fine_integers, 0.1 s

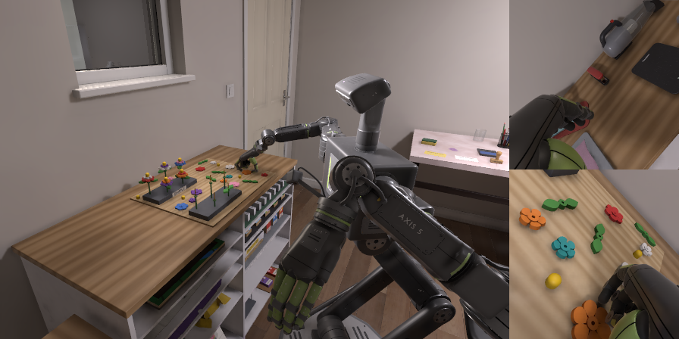R 342 -582 12, 0 0 -100, 93 -36 0, 30, tips 16 16 107, 16 78 108, 6 43 74, -10 40 66, -22 39 60. L 334 454 237, 0 0 -100, -77 -64 0, 96, tips 15 12 123, 21 -106 124, 4 -106 125, -13 -107 122, -28 -104 102. Base. Camera 449 826 637, -10 -91 -40, -99 10 1
34179,-58202,1174,-25953,-17702,41,2981,1581,1580,10708,1608,7795,10774,648,4326,7426,-977,4040,6572,-2166,3935,5961,33443,45390,23678,-28418,13313,-3,9600,1501,1196,12309,2111,-10565,12424,397,-10618,12530,-1256,-10691,12154,-2816,-10436,10223,0,0,0

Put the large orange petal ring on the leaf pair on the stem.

34179,-58215,527,-25961,-17696,39,2989,1539,1587,10718,1549,7799,10759,647,4327,7436,-981,4036,6559,-2149,3945,5961,33415,45397,23685,-28426,13314,11,9600,1499,1195,12309,2112,-10563,12425,397,-10616,12531,-1257,-10692,12153,-2817,-10434,10224,0,0,-4
